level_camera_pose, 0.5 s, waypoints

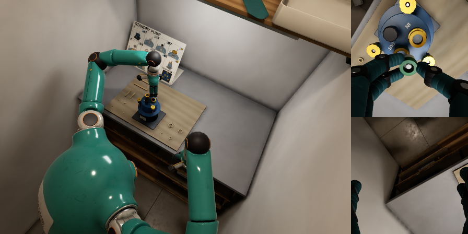R 123 787 295, 0 100 0, -49 0 87, 126, tips 0 -75 146, 12 74 147, -12 74 147. L -28 914 795, 0 100 1, -12 -1 99, 14, tips 0 17 145, 12 -15 146, -12 -14 147. Base. Camera 1145, 9 82 57, 99 -11 0
R531697324500600500451500587126t500500500i500500500m500500500 L493728449500600501488499599014t500500500i500500500m500500500 B500500500

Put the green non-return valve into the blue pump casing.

L493731446500600500479500598000t500488495i500509497m500509496
